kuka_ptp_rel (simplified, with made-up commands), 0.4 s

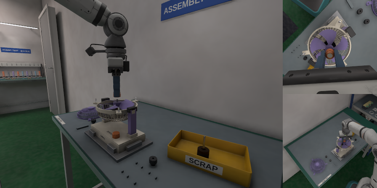R joints 32 14 103 0 63 -161, 468 -253 182, -1 0 -100, 78 63 0, 24. Torso joints 372. Base. Camera 98 -593 275, 83 53 -19, 54 -84 1

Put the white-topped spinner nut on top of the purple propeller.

PTP_REL {A1 0.25, A2 0.08, A3 0.03, A4 0.12, A5 -0.05, A6 -0.87}
GRIP(14.5)
